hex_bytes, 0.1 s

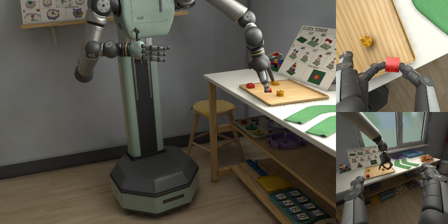R -30 233 1431, 99 7 -12, -12 2 -99, 126, tips 0 -75 145, 23 74 147, 0 74 147, -23 74 147. L 414 424 1441, 28 96 -5, -29 3 -96, 24, tips 0 23 144, 23 -90 139, 0 -19 146, -23 -88 140. Base. Camera 1253, -2 34 94, 100 7 0

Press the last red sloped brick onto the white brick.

8018017F98008008000008008008008008008008008008008008008007CF6FE76F7E5809854EBC80080080080080F80780080080080082C81B800800800
